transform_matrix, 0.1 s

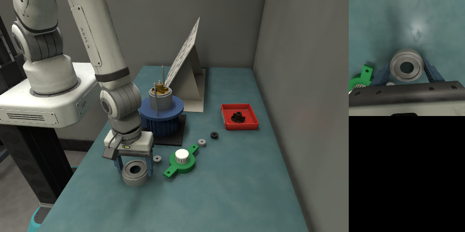R 399 -235 25, 1 0 -100, -100 -1 -1, 73. Base. Camera 581 -628 491, -14 81 -57, 99 15 -3
matrix: 0.010 -1.000 0.006 0.399 -1.000 -0.010 0.000 -0.235 0.000 -0.006 -1.000 0.025; gripper: 0.073
base: 0.000 0.000 0.000

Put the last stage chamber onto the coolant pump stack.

matrix: 0.010 -1.000 0.004 0.399 -1.000 -0.010 -0.001 -0.235 0.001 -0.004 -1.000 0.025; gripper: 0.063
